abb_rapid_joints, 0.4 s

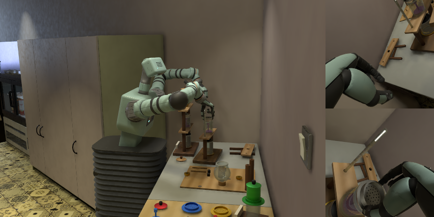R joints 109 59 -69 122 101 -86 88, 474 -31 247, 0 0 -100, 86 50 0, 28, tips 13 12 104, 13 67 105, 6 38 53. L joints 86 121 -55 128 138 -66 17, 411 318 286, 0 0 -100, -83 55 0, 9, tips 13 -24 105, 13 -55 105, 5 -36 62. Torso joints 162. Base. Camera 626 -1990 697, -21 96 -20, 98 20 -3
T_ROB_R: MoveAbsJ [109.1,58.5,-69.3,121.8,100.7,-86.2,87.8], vmax, fine, tool0;
T_ROB_R: g_MoveTo 28.0;
T_ROB_R: Set_thumb [12.8,11.9,104.2];
T_ROB_R: Set_index [12.8,67.0,105.2];
T_ROB_R: Set_middle [5.6,37.9,52.5];
T_ROB_L: MoveAbsJ [86.4,121.1,-55.5,127.9,137.8,-65.7,16.5], vmax, fine, tool0;
T_ROB_L: g_MoveTo 9.3;
T_ROB_L: Set_thumb [12.6,-23.6,104.6];
T_ROB_L: Set_index [12.7,-55.0,105.0];
T_ROB_L: Set_middle [4.8,-36.0,62.5];
Set_torso [161.6];
Set_base [0.0,0.0,0.0];

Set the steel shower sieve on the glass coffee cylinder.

T_ROB_R: MoveAbsJ [108.7,58.5,-69.4,121.9,100.2,-86.0,87.8], vmax, fine, tool0;
T_ROB_R: g_MoveTo 12.5;
T_ROB_R: Set_thumb [13.6,20.8,103.2];
T_ROB_R: Set_index [13.0,58.3,104.6];
T_ROB_R: Set_middle [5.6,37.9,52.4];
T_ROB_L: g_MoveTo 9.5;
T_ROB_L: Set_thumb [12.7,-23.4,104.6];
T_ROB_L: Set_index [12.5,-54.8,105.0];
T_ROB_L: Set_middle [4.7,-36.2,62.7];
